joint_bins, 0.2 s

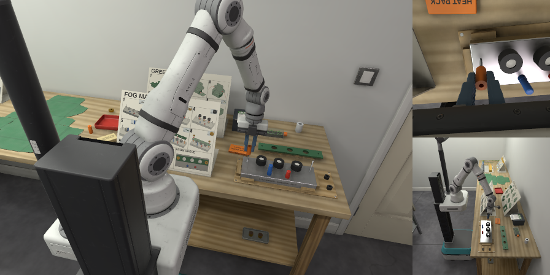R joints 34 33 116 -7 38 -28, 421 -268 108, -14 0 -99, 0 -100 0, 16. Torso joints 588. Base. Camera -433 -248 734, 81 15 -57, 20 -98 3

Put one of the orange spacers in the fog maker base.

128 136 128 127 121 130 1 128 128 128 128
